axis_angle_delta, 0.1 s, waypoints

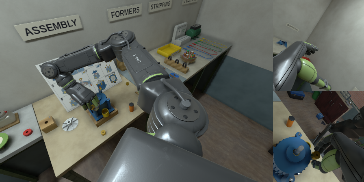R 402 -304 963, -4 0 -100, -100 -1 4, 26, tips 15 27 124, 24 67 126, 6 67 125, -10 40 66, -22 40 59. L 433 335 1411, 95 -26 -16, -30 -91 -29, 96, tips 15 12 123, 21 -106 124, 4 -106 125, -13 -107 122, -28 -104 102. Base. Head -65 45. Camera 56 -73 1427, 30 -64 -71, -91 -43 0

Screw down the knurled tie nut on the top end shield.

right position: 0.1 0.0 -0.1; rotation: -0.18 0.27 -0.95 0.4; gripper: 2.0; thumb: 0.0 0.3 0.0; index: 0.0 -0.5 -0.1; middle: 0.0 -0.4 0.0; ring: 0.0 0.0 0.0; little: 0.1 0.0 -0.1
left position: 0.1 0.1 -0.1
base: 0.0 0.1 0.0
head: 0.5 0.0
